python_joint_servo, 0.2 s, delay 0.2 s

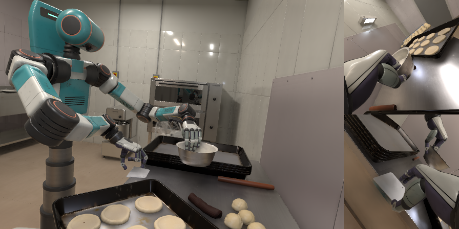R joints 70 28 -109 128 7 -79 86, 374 43 37, 16 3 -99, 87 47 15, 61, tips 15 10 122, 23 86 123, 7 85 123, -9 32 78, -18 32 71. L joints 44 40 -36 91 91 -55 -43, 586 114 138, 17 -35 -92, -41 83 -39, 0, tips 16 -42 121, 21 -57 122, 3 -52 122, -12 -52 119, -27 -65 107. Torso joints 378. Camera 793 -738 399, -32 94 -14, 94 33 9
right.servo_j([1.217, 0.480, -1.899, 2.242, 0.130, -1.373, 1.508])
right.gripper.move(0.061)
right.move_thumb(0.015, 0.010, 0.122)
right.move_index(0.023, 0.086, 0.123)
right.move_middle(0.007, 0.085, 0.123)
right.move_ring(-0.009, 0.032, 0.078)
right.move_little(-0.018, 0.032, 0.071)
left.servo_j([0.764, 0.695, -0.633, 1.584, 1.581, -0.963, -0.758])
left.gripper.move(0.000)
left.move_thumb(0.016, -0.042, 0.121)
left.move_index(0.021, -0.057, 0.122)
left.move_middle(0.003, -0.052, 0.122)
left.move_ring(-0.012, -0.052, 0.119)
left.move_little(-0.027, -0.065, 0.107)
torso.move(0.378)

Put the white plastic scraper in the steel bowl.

right.servo_j([1.116, 0.555, -2.018, 2.288, -0.370, -1.315, 1.628])
right.gripper.move(0.035)
right.move_thumb(0.015, 0.020, 0.122)
right.move_index(0.023, 0.069, 0.123)
right.move_middle(0.007, 0.067, 0.123)
left.servo_j([0.760, 0.697, -0.629, 1.585, 1.585, -0.958, -0.764])
left.move_thumb(0.014, -0.066, 0.108)
left.move_index(0.020, -0.045, 0.118)
left.move_middle(0.005, -0.044, 0.117)
left.move_ring(-0.012, -0.048, 0.117)
torso.move(0.379)
